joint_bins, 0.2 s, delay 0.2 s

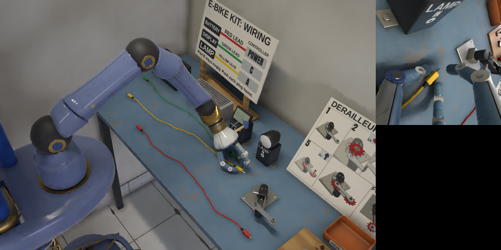R joints 7 54 -5 93 110 -38 11, 588 -256 869, 14 -67 -73, -81 -51 31, 31, tips 0 -22 147, 21 12 146, -21 12 146. Torso joints 577. Base. Camera -110 -826 1882, 46 57 -68, 79 -62 1

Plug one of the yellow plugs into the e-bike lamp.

128 132 127 126 127 129 131 26 128 124 130 132 131 132 123 131 131 128 128 128 128
